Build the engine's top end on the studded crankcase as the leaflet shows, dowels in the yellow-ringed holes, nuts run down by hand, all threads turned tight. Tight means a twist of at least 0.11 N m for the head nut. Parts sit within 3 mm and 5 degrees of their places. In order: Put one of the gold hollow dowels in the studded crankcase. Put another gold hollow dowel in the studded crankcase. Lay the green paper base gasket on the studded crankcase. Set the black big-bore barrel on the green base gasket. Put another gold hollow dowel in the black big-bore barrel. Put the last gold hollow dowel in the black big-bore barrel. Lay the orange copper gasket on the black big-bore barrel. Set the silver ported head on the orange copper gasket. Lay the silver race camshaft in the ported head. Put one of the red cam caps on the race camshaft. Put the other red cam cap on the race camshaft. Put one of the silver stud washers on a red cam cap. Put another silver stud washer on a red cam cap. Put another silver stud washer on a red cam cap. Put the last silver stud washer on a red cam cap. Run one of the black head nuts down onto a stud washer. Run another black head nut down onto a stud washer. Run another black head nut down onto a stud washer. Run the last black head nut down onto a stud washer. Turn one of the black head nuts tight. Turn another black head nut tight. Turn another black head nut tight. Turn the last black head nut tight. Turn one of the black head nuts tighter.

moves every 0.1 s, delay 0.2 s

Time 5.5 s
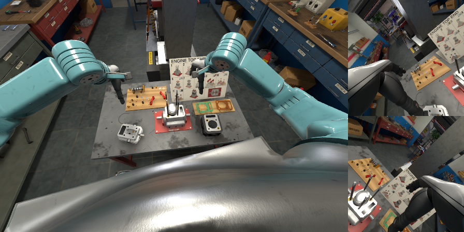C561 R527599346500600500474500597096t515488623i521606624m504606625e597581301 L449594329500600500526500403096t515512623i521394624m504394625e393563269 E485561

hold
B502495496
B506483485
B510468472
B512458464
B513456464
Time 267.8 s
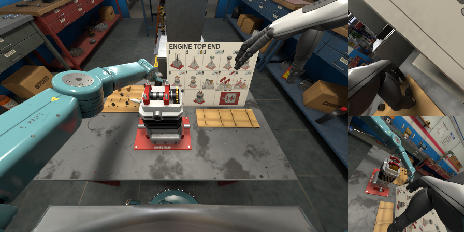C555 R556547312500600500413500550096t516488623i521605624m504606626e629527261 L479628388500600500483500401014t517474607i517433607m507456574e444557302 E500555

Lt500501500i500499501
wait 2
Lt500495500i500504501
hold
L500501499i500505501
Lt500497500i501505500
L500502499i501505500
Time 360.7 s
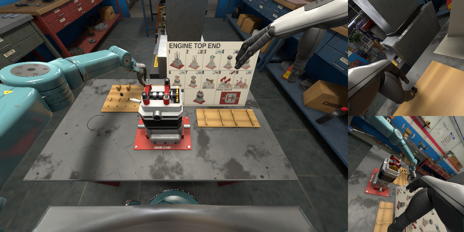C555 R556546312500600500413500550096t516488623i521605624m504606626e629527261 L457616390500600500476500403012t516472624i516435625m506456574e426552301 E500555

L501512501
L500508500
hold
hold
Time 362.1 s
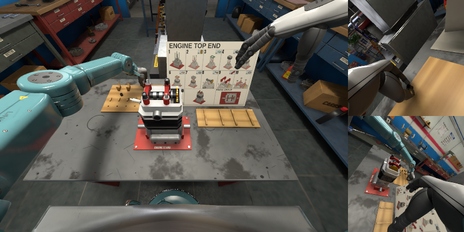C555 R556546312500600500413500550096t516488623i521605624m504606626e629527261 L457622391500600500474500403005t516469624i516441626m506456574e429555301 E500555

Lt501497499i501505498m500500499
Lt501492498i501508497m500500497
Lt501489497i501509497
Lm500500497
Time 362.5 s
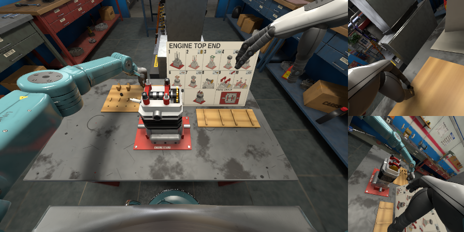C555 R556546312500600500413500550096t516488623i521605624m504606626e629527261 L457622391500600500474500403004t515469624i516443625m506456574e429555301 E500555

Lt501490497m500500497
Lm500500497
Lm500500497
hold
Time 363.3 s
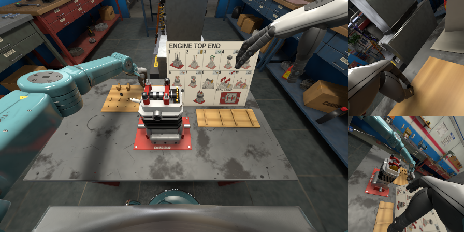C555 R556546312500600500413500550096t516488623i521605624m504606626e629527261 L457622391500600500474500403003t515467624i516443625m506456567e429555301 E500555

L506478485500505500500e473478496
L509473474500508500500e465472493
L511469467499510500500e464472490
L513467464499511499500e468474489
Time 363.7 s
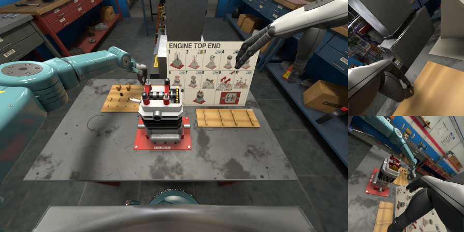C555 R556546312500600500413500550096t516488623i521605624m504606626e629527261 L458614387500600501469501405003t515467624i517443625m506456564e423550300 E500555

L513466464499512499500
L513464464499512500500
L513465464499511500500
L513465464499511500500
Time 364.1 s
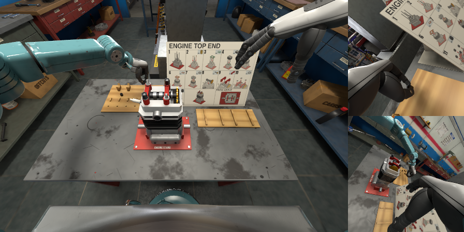C555 R556546312500600500413500550096t516488623i521605624m504606626e629527261 L464600372500600501454501411003t515467624i517443625m506456564e409538296 E500555

L513465464499511500500
L514465464499512500500e488482489
L514465464499512500500t502490498m500499499e490481489
L513465464499511500500e491482489
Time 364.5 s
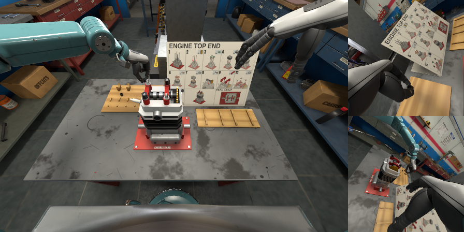C555 R556546312500600500413500550096t516488623i521605624m504606626e629527261 L470583354500600501438500421003t515467624i517443625m506456564e399529289 E500555

L513464464499511500500e493483490
L514464464499512500500
L514465465499512499500
L513466465499511499500
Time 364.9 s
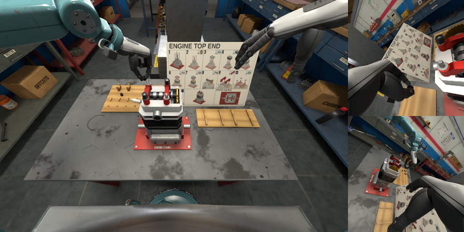C555 R556546312500600500413500550096t516488623i521605624m504606626e629527261 L475570341500600501428500431003t516467624i517443625m506455563e397523286 E500555

L513467466500511500500
L512474469500510500500
L510486474499509500500e500491496
L506495482499506500500
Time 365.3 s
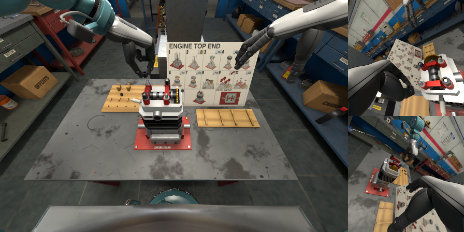C555 R556546312500600500413500550096t516488623i521605624m504606626e629527261 L481555324500600501417501445003t516467624i517443625m506455563e395517282 E500555

hold
L501500498
hold
hold
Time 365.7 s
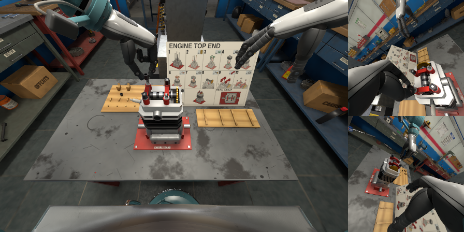C555 R556546312500600500413500550096t516488623i521605624m504606626e629527261 L483554319500600500414500449003t516467624i517443625m506455563e395515281 E500555

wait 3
L500501501
L500503502
L500504501
L500504500
L500504500
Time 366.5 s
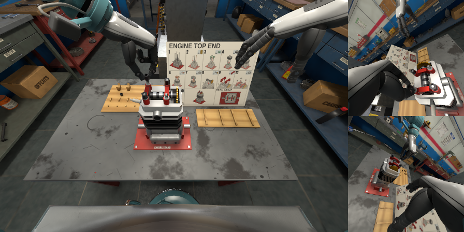C555 R556546312500600500413500550096t516488623i521605624m504606626e629527261 L483555320500600500414500449003t516467624i517443625m506455563e395516281 E500555

L500504500
L500503500
L500503500500503500500t502490497
L500502500500520500500
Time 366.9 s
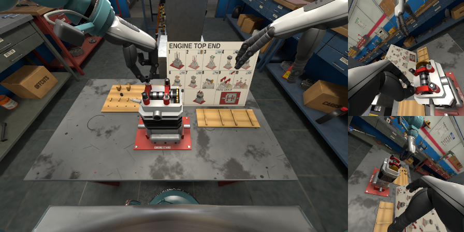C555 R556546312500600500413500550096t516488623i521605624m504606626e629527261 L483556320500600500414500449003t516467624i517443625m506455563e395516281 E500555

L501501500500539500500
L501501500500548500500
L501501499500549500500e524516522
L501501499500549500500
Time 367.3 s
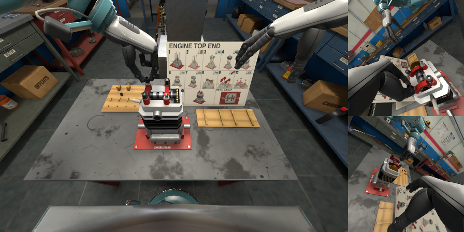C555 R556546312500600500413500550096t516488623i521605624m504606626e629527261 L483557320500600500400500495003t518467624i517443625m506455563e398524287 E500555

L501500499500546500500
L501500499500529500500
L501500499500511501500
hold
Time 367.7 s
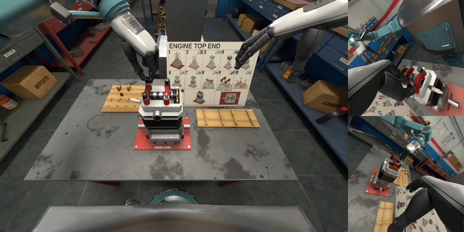C555 R556546312500600500413500550096t516488623i521605624m504606626e629527261 L483557319501600500414501551003t518467624i517443625m506455563e408528294 E500555

hold
Lt499492498i500506498
Lt500497499i500502499
Lt500501500i500499500
Lt500501500
Lt500502500i500498500
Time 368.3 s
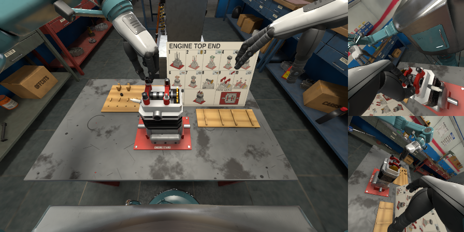C555 R556546312500600500413500550096t516488623i521605624m504606626e629527261 L483557319500600500416500554006t518469625i516442625m506455563e410528295 E500555

Lt500502500i500497500
Lt500502500i500497500
hold
L500500502500498500500t499500500i499497500m500501503
L502500508500492500500t498499500i499497500m500500504e498496498
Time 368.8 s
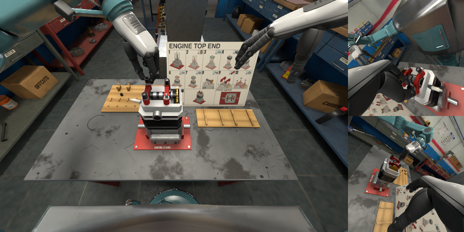C555 R556546312500600500413500550096t516488623i521605624m504606626e629527261 L483557319500600500416500554009t518471625i517439625m506455563e410528295 E500555

L503499513500485500500m500501508e495494496
L497499512500482500500m500500505
L489500506500481500500t499499500m500499504
L487500488500481500500m500500502
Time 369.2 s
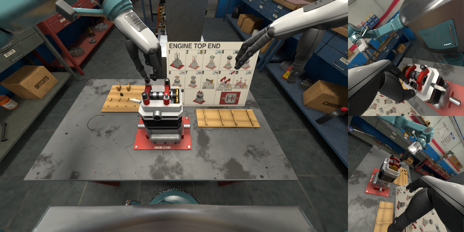C555 R556546312500600500413500550096t516488623i521605624m504606626e629527261 L483556323500600500407500538009t516471625i516436625m506456569e408526294 E500555

L492499472501481500500m500500502
L507500476500481500500m500500502
L519500492500481500500m500500502e499488496
L516500515500481500500e507490502
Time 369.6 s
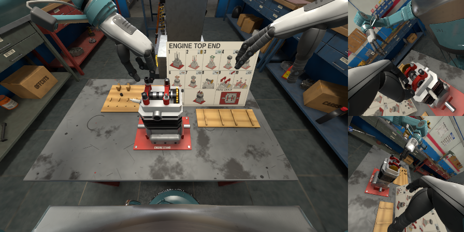C555 R556546312500600500413500550096t516488623i521605624m504606626e629527261 L480556317500600500401499513010t516470625i515434626m507456571e399525288 E500555

L503500528500481499500e504494501
L486500521500481499500m500501501
L479501505500482499500t492494498
L489501482500482500500t497497499
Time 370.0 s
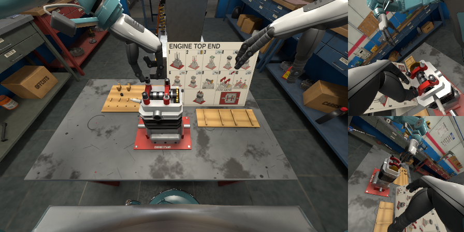C555 R556546312500600500413500550096t516488623i521605624m504606626e629527261 L483556323500600500402500481011t517473625i516436625m507456573e398521286 E500555

L505499471501481500500t499499500
L518500484500481500500
L521500504500481500500e516482506
L505501521499481500500t501500500e512487504
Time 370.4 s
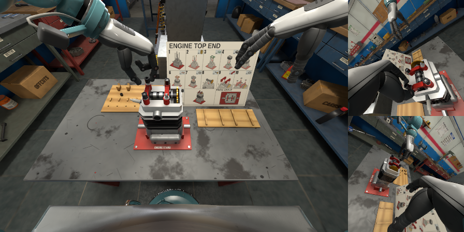C555 R556546312500600500413500550096t516488623i521605624m504606626e629527261 L482556316500600500410500457009t514470624i515434626m507457574e393519281 E500555

L486500525500481500500
L477500511501481500500
L480500493501481500500t493495499
L500500479500481500500t498498499
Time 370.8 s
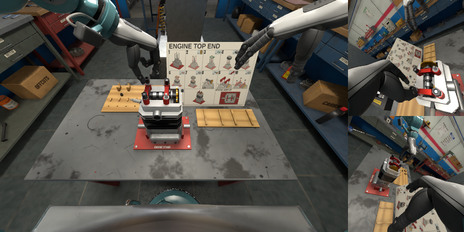C555 R556546312500600500413500550096t516488623i521605624m504606626e629527262 L482557323500600500426500433013t518474625i516436625m507457574e397514282 E500555

L520500479500481500500
L525501496499482500500
L516501514499482500500i500505499e528484511
L493500520500481500500e510490501
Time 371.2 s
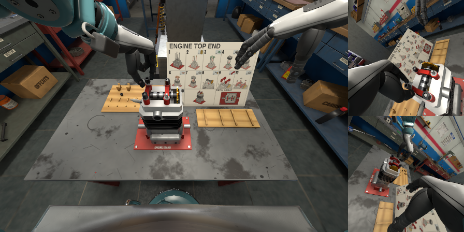C555 R556546312500600500413500550096t516488623i521605624m504606626e629527261 L485557317500600500450500413009t515470624i515435626m507457574e400507281 E500555

L474500513500481500500
L475499496501481500500
L488500483501481500500t495495499
L512501483500481501500t499498500
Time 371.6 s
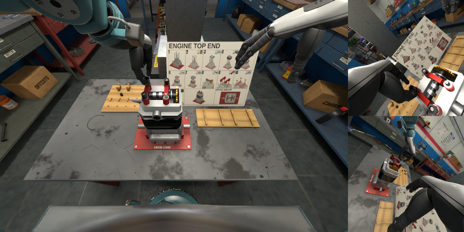C555 R556546312500600500413500550096t516488623i521605624m504606626e629527261 L479557321501600500477500403010t516472624i515436625m507457574e402504279 E500555

L529500493500483501500
L524500509499490500500
L507500518i501505499
L484500515500499500500i500501500e488504497
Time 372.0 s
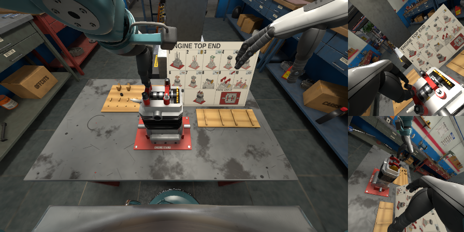C555 R556546312500600500413500550096t516488623i521605624m504606626e629527261 L486557318500600500500500400009t515470624i515435625m507457574e413498283 E500555

L471501504e475504489
L477500489e478502488
L491501481t494494499e491498492
L515501485t498498500e513492502
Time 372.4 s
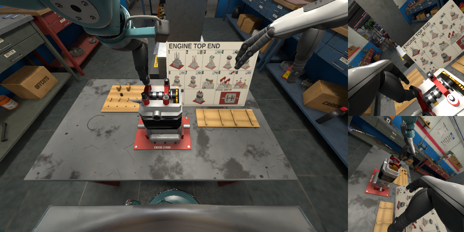C555 R556546312500600500413500550096t516488623i521605624m504606626e629527261 L479557320500600500501500400010t516472625i515436625m507457574e407500281 E500555

L529500496t500499500
L523500510
L508500519t501500500i501506499
L485500516
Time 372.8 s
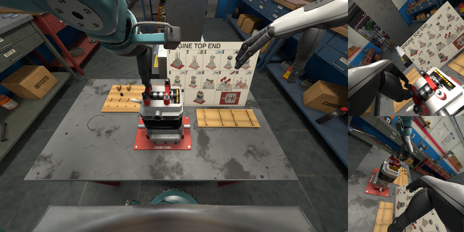C555 R556546312500600500413500550096t516488623i521605624m504606626e629527261 L485557317500600500501500400010t515470625i515433626m507457574e412497282 E500555

L471500504
L476501489
L491501481t492495499e491496491
L515500485t497498499e513489500
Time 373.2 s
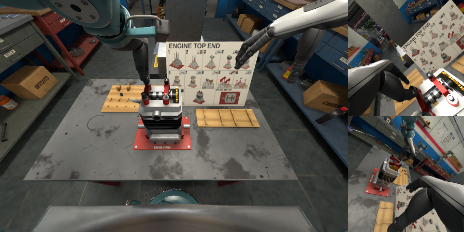C555 R556546312500600500413500550096t516488623i521605624m504606626e629527261 L479557321500600500501500400012t519474625i515437625m507457574e409500282 E500555

L529500496t499499500
L523500511i500501500
L508501519t501500500i501506499
L485500515
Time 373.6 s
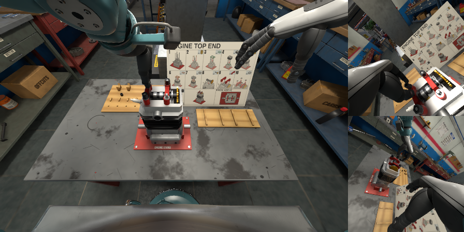C555 R556546312500600500413500550096t516488623i521605624m504606626e629527261 L485557317500600500501500400010t514470624i515434626m507457574e412497282 E500555

L471500504i500501500
L477500489
L491501481t493495499e491496491
L514501485e513490500
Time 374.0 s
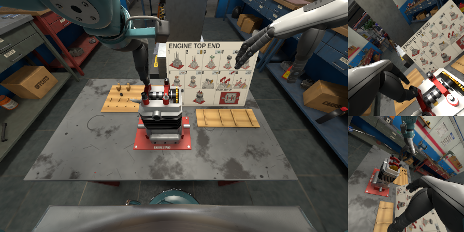C555 R556546312500600500413500550096t516488623i521605624m504606626e629527261 L479557320500600500501500400010t517472625i515437626m507457574e407500281 E500555

L529500496
L524500511i500501499
L508500519i501506498
L485500515
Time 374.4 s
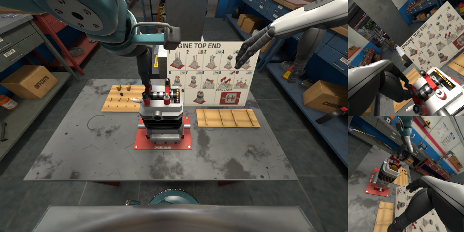C555 R556546312500600500413500550096t516488623i521605624m504606626e629527261 L486557318500600500501500400009t515470624i515435626m507457574e414497283 E500555

L471500504
L476501489i500499501
L491501482e492495491
L515500485
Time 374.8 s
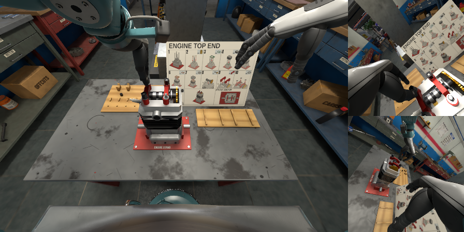C555 R556546312500600500413500550096t516488623i521605624m504606626e629527261 L479557321500600500501500400011t517473625i515437625m507457574e409500282 E500555

L529499495
L523500510
L507501519t501500500i501507498
L485501515i500502499
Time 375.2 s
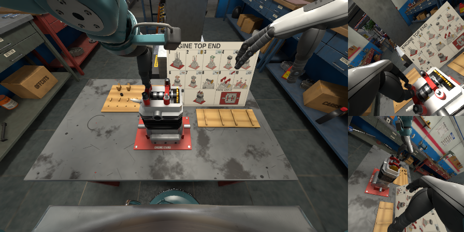C555 R556546312500600500413500550096t516488623i521605624m504606626e629527261 L486557317500600500501500400010t515470624i515433626m507457574e412497282 E500555

L471500504
L477500490e477501487
L489500482t494495499e488495489
L498501485
